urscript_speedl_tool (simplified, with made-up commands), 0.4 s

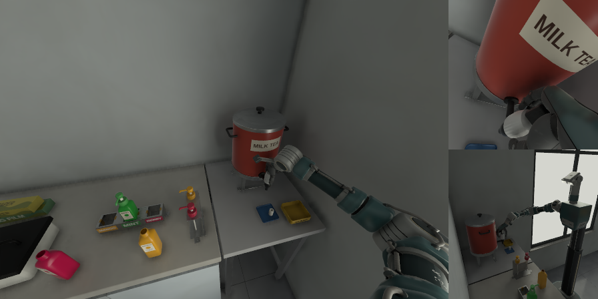R 214 527 511, -1 100 0, 12 0 99, 50, tips 15 14 124, 24 79 126, 6 79 125, -10 40 66, -21 39 59. Base. Camera 724, 0 58 81, 100 0 0

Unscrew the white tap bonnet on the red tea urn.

speedl(in_tool([0.001, 0.001, -0.001, -0.01, -0.01, 1.56]), a=5)
rq_move(148)
set_thumb([0.000, 0.014, 0.000])
set_index([0.000, -0.016, 0.000])
set_middle([0.000, -0.012, 0.001])
set_ring([0.000, 0.000, 0.000])
set_little([0.000, 0.000, 0.000])
set_base([0.000, 0.000, 0.000])
